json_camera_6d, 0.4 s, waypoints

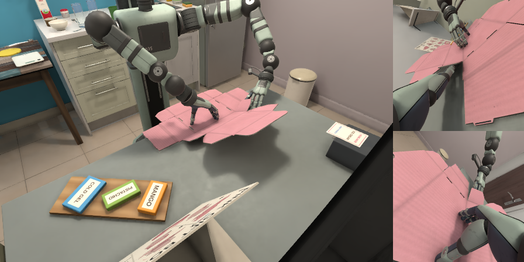R 28 -47 895, 10 81 58, 92 -30 26, 81, tips 12 -10 103, 18 90 104, 4 88 106, -11 90 102. L 262 -111 994, -6 86 50, 45 -43 79, 23, tips 47 -87 62, 23 -119 84, 4 -127 88, -15 -119 86. Base. Camera 1379, -3 -76 -65
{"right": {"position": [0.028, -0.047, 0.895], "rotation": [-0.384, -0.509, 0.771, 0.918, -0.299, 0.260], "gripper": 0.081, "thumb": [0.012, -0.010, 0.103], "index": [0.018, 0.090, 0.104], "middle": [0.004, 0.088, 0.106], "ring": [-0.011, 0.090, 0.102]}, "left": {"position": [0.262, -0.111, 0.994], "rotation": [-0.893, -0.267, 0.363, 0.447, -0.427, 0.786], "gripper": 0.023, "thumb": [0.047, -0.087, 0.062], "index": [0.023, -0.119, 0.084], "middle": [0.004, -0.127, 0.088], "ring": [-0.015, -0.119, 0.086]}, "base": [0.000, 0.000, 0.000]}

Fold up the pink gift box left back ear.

{"right": {"position": [0.026, -0.034, 0.905], "rotation": [-0.381, -0.521, 0.764, 0.922, -0.269, 0.277], "gripper": 0.072, "thumb": [0.011, 0.001, 0.105], "index": [0.018, 0.090, 0.104], "middle": [0.001, 0.086, 0.108], "ring": [-0.011, 0.090, 0.102]}, "left": {"position": [0.234, -0.151, 0.985], "rotation": [-0.886, -0.277, 0.372, 0.464, -0.529, 0.711], "gripper": 0.024, "thumb": [0.046, -0.088, 0.062], "index": [0.023, -0.121, 0.080], "middle": [0.004, -0.129, 0.085], "ring": [-0.015, -0.121, 0.082]}, "base": [0.000, 0.000, 0.000]}
